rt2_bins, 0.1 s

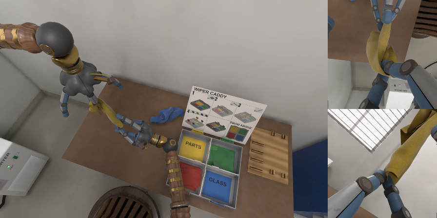R 513 59 297, 0 96 28, 100 0 0, 0, tips 0 -4 181, 115 0 177, -1 11 184, -115 0 177. L 516 112 506, 0 0 -100, -61 -79 0, 0, tips 0 9 179, 115 0 178, -10 -3 180, -116 0 177. Base. Camera 257 -259 1090, 45 15 -88, 31 -95 0

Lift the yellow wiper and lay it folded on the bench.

0 128 127 131 120 128 127 255 128 128 128 128 128 128 128 128 128 128 128 128 128 132 129 128 128 130 254 128 128 128 128 128 128 128 128 128 128 128 128 128 128 128
